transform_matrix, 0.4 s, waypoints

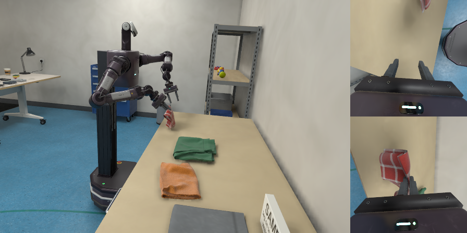R 432 -166 945, 77 11 -63, 64 -1 77, 5. L 436 90 954, 38 -15 -91, -92 1 -38, 55. Base. Camera 668 -1842 1417, -11 95 -29, 99 13 6
right matrix: -0.081 0.639 0.765 0.432 0.994 -0.006 0.110 -0.166 0.075 0.769 -0.634 0.945; gripper: 0.005
left matrix: -0.066 -0.924 0.378 0.436 -0.989 0.010 -0.146 0.090 0.131 -0.383 -0.914 0.954; gripper: 0.055
base: 0.000 0.000 0.000

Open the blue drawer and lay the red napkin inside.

right matrix: -0.081 0.639 0.765 0.432 0.994 -0.006 0.110 -0.166 0.075 0.769 -0.635 0.945; gripper: 0.000
left matrix: -0.066 -0.924 0.378 0.436 -0.989 0.010 -0.147 0.090 0.132 -0.383 -0.914 0.954
